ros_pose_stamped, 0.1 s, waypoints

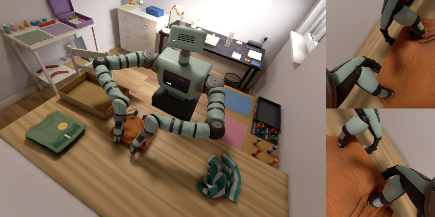R 553 -101 15, -9 -3 -100, 95 31 -9, 60, tips 13 3 104, 18 75 106, 3 76 105. L 554 20 15, -7 3 -100, -95 31 8, 59, tips 12 -3 105, 18 -75 105, 3 -75 105. Base. Camera 873 245 794, -62 -24 -75, -49 86 12
right_pose: {position: {x: 0.5531, y: -0.1006, z: 0.0154}, orientation: {x: -0.586, y: -0.809, z: 0.036, w: 0.026}}
right_gripper: {position: 0.0598}
right_thumb: {thumb_x: 0.0126, thumb_y: 0.0030, thumb_z: 0.1043}
right_index: {index_x: 0.0178, index_y: 0.0752, index_z: 0.1056}
right_middle: {middle_x: 0.0031, middle_y: 0.0755, middle_z: 0.1052}
left_pose: {position: {x: 0.5543, y: 0.0202, z: 0.0155}, orientation: {x: 0.588, y: -0.808, z: -0.032, w: 0.022}}
left_gripper: {position: 0.0590}
left_thumb: {thumb_x: 0.0121, thumb_y: -0.0032, thumb_z: 0.1049}
left_index: {index_x: 0.0181, index_y: -0.0748, index_z: 0.1054}
left_middle: {middle_x: 0.0033, middle_y: -0.0749, middle_z: 0.1053}
base: {forward: 0.0000, left: 0.0000, turn_left: 0.000}

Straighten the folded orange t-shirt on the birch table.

right_pose: {position: {x: 0.5512, y: -0.1004, z: 0.0148}, orientation: {x: -0.586, y: -0.809, z: 0.035, w: 0.025}}
right_gripper: {position: 0.0458}
right_thumb: {thumb_x: 0.0137, thumb_y: 0.0170, thumb_z: 0.1044}
right_index: {index_x: 0.0178, index_y: 0.0672, index_z: 0.1056}
right_middle: {middle_x: 0.0031, middle_y: 0.0705, middle_z: 0.1052}
left_pose: {position: {x: 0.5523, y: 0.0204, z: 0.0129}, orientation: {x: 0.588, y: -0.808, z: -0.035, w: 0.025}}
left_gripper: {position: 0.0465}
left_thumb: {thumb_x: 0.0131, thumb_y: -0.0152, thumb_z: 0.1049}
left_index: {index_x: 0.0171, index_y: -0.0668, index_z: 0.1054}
left_middle: {middle_x: 0.0033, middle_y: -0.0699, middle_z: 0.1053}
base: {forward: 0.0000, left: 0.0008, turn_left: 0.000}
